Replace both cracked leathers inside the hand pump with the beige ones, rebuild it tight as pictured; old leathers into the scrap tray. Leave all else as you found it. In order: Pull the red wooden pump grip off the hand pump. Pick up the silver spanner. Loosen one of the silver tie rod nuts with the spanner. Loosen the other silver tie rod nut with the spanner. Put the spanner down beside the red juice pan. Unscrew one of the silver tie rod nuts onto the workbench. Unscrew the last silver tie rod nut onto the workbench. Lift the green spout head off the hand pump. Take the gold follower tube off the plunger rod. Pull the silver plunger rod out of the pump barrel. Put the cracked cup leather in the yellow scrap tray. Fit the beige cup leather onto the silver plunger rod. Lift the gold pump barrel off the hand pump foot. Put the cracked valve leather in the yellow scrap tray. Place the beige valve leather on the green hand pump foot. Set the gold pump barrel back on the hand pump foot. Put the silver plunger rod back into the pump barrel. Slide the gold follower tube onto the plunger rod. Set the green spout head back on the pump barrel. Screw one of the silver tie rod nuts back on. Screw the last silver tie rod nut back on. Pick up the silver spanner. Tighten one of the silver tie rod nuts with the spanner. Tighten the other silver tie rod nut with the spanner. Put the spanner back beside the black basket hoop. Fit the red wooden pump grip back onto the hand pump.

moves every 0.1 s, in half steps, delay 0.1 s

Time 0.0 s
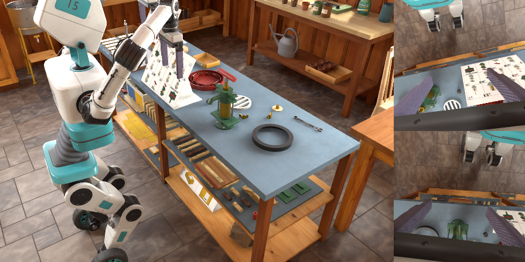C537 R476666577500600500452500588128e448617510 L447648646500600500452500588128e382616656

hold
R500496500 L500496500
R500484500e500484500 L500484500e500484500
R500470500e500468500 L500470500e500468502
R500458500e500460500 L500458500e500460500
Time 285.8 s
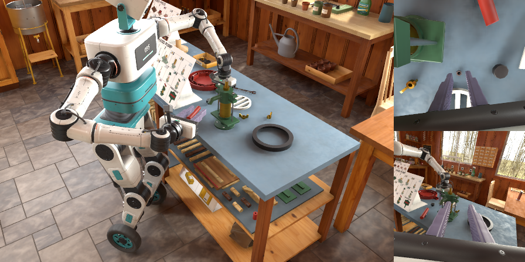C537 R503680524547514587588500453040e397658471 L537757654500600500426500567030e505654712

hold
hold
hold
L502518500
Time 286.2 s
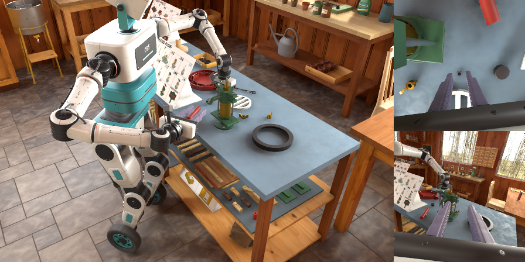C537 R503680524547514587588500453040e397658471 L537757654500600500426500567030e505654712

L502534500500502500500
L502532500
L500520500500502500500
hold
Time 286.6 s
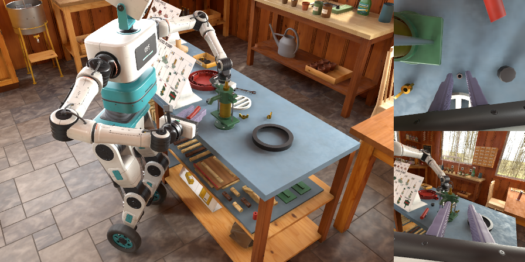C537 R503680524547514587588500453040e397658471 L538763654500600500427500568030e506657710

L500502500
hold
L500500500500500500470
hold
hold
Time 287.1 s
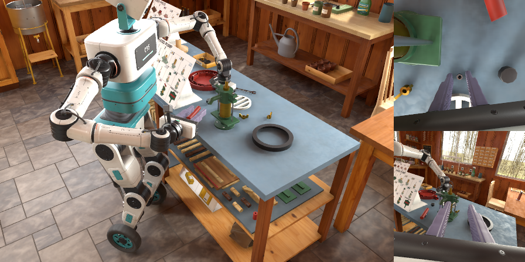C537 R503680524547514587588500453040e397658471 L538763654500600500427500568024e506657710

hold
hold
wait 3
L500452500
L500408500
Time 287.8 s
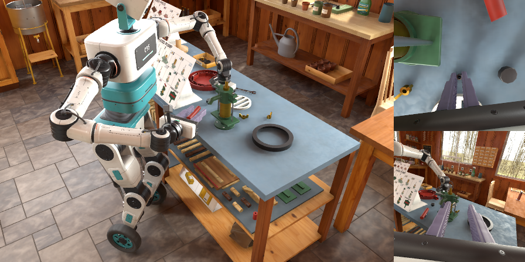C537 R503680524547514587588500453040e397658471 L538763654500600500427500568012e506657710

L500398500
L500408500
L498420498
L498430496e493472505
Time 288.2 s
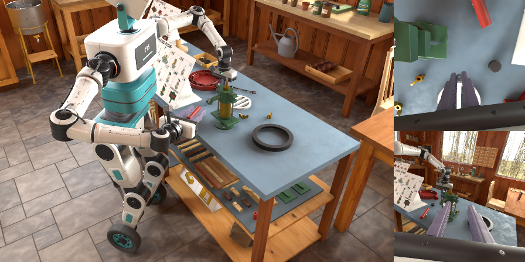C537 R503680524547514587588500453040e397658471 L538740653500600499427501568012e501650716

L497436494500494502500
L497440492500482502500
L495444489502450500500
L495448485502418500500
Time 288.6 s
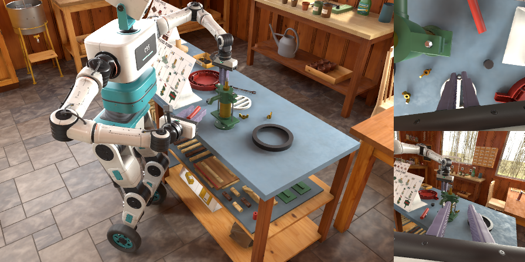C537 R503680525547514587588500453040e397658471 L537726652500600499420500559012e501645716

L494452483500406500500
L494456483500402500500e503478494
L492460479500402500500
L490464477500402500500
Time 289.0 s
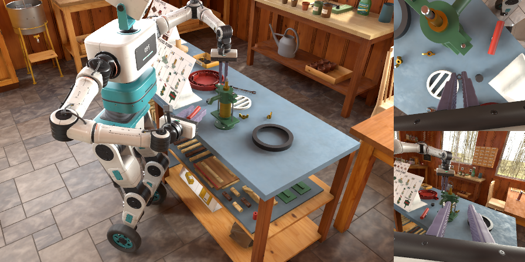C537 R503680525547514587588500453040e397658471 L536715648500600500400500491012e502641714

L490468477500402500500
L491472473498402500500
L491478473498402500500e510480483
L489480473500402500500e510478483
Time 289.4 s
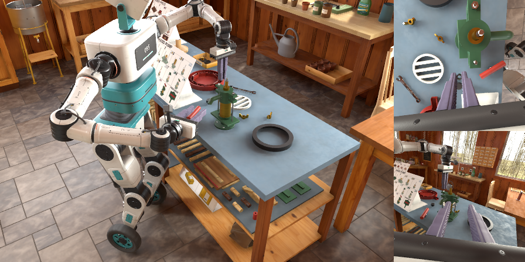C537 R503680525547514587588500453040e397658471 L534709643501600500434500425012e504637711

L488482475500402500500e510482483
L490484477500402500500e508482485
L490484475500402500500e510484481
L489484473500402500500e510482479
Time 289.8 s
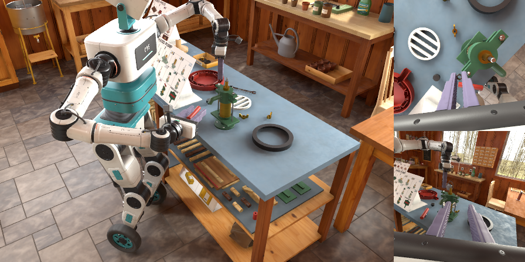C537 R503680524547514587588500453040e397658471 L531705638501600500493500400012e505634708

L490488475498400500500e508482479
L490494477498402500500e506484482
L492504481500406502500e508488481
L493512485500416502500e508492485
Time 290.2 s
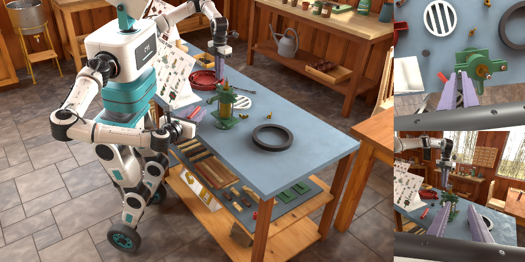C537 R503680525547514587588500453040e397658471 L529703632501600500570500429012e508630703

L497522490500450500500
L498528496500484500500
L498518498
L500506500
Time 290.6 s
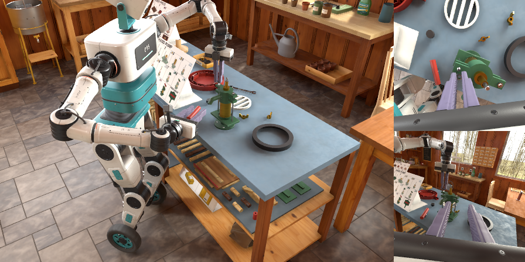C537 R503680524547514587588500453040e397658471 L528708630500600501589501454012e509630701

L500500500498500498500
hold
L500500500500500500500
L502500502
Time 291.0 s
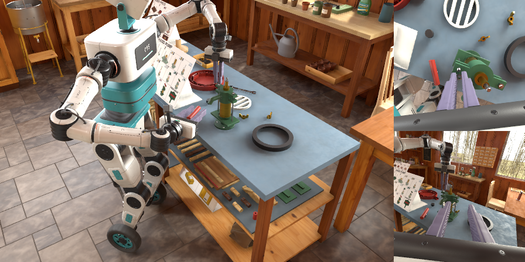C537 R503680525547514587588500453040e397658471 L528708630501600500589499454012e509631702

L505504511
L510508517500498502500
L509512513
L504512504
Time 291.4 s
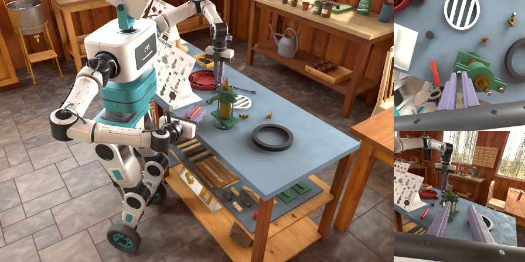C537 R503680525547514587588500453040e397658471 L530709632499600500589501455012e508632703

L500506500
hold
hold
L500502500500548500500
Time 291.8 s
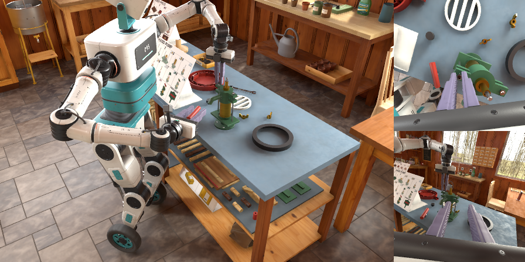C537 R503680524547514587588500453040e397658471 L530710632500600500589501455012e508632703

L500502500500598500500
L500502500500612500500e500504500
L500502500500614500500
L500502500500614500500
